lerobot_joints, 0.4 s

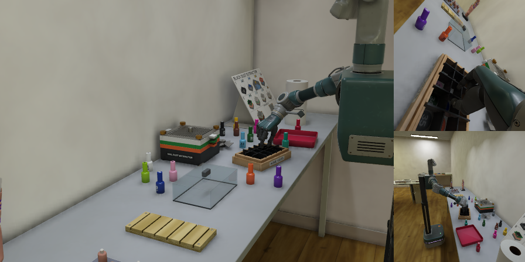R joints 55 88 -82 61 151 -67 -113, 411 -563 958, 18 4 -98, 49 86 13, 14, tips 15 25 124, 15 66 126, 7 44 68, -10 40 59, -21 39 54. Torso joints 787. Base. Camera 108 1100 1488, 34 -90 -27, -94 -35 -2
{"j1.pos": 55.3, "j2.pos": 87.5, "j3.pos": -82.4, "j4.pos": 61.2, "j5.pos": 151.5, "j6.pos": -66.7, "j7.pos": -112.8, "grip.pos": 15, "thumb_x.pos": 14.9, "thumb_y.pos": 25.4, "thumb_z.pos": 124.4, "index_x.pos": 14.7, "index_y.pos": 66.0, "index_z.pos": 126.5, "middle_x.pos": 6.7, "middle_y.pos": 43.6, "middle_z.pos": 67.8, "ring_x.pos": -9.6, "ring_y.pos": 40.3, "ring_z.pos": 59.1, "little_x.pos": -21.4, "little_y.pos": 39.4, "little_z.pos": 54.0, "t1.pos": 787.4, "forward.pos": 0.0, "left.pos": 0.0, "turn_left.pos": 0.0}

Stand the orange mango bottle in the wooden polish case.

{"j1.pos": 57.2, "j2.pos": 96.3, "j3.pos": -78.3, "j4.pos": 81.3, "j5.pos": 144.0, "j6.pos": -57.3, "j7.pos": -95.3, "grip.pos": 29, "thumb_x.pos": 14.9, "thumb_y.pos": 17.2, "thumb_z.pos": 124.4, "index_x.pos": 14.6, "index_y.pos": 76.7, "index_z.pos": 125.1, "middle_x.pos": 6.7, "middle_y.pos": 43.0, "middle_z.pos": 74.4, "ring_x.pos": -9.5, "ring_y.pos": 40.3, "ring_z.pos": 62.1, "little_x.pos": -20.8, "little_y.pos": 39.1, "little_z.pos": 57.6, "t1.pos": 787.4, "forward.pos": 0.0, "left.pos": -0.1, "turn_left.pos": 0.0}
